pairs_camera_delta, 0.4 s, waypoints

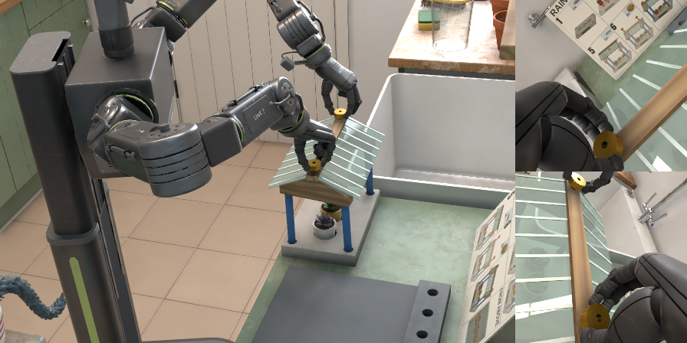R 109 -17 1524, 7 85 52, 82 -34 46, 20, tips 12 23 104, 20 55 105, 6 56 105, -8 33 51, -18 33 46. L 178 -130 1690, 7 84 54, -90 -19 40, 20, tips 13 -23 104, 20 -56 105, 5 -56 105, -8 -34 51, -17 -33 47. Base. Camera 1043, -8 -84 -53

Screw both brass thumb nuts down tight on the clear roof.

R: position x=+3 y=+0 z=+2 rotation rx=+4.7 ry=+47.4 rz=+29.0 grip=-15 thumb thumb_x=+1 thumb_y=+10 thumb_z=-2 index index_x=-1 index_y=-4 index_z=-1 middle middle_x=-1 middle_y=-5 middle_z=-2 ring ring_x=+0 ring_y=+1 ring_z=-3 little little_x=+0 little_y=+1 little_z=-3 | L: position x=+3 y=+0 z=+1 rotation rx=+3.8 ry=+48.9 rz=+31.0 grip=-14 thumb thumb_x=+0 thumb_y=-9 thumb_z=-2 index index_x=-1 index_y=+5 index_z=-1 middle middle_x=+0 middle_y=+5 middle_z=-1 ring ring_x=+0 ring_y=+0 ring_z=-3 little little_x=+0 little_y=+0 little_z=-3
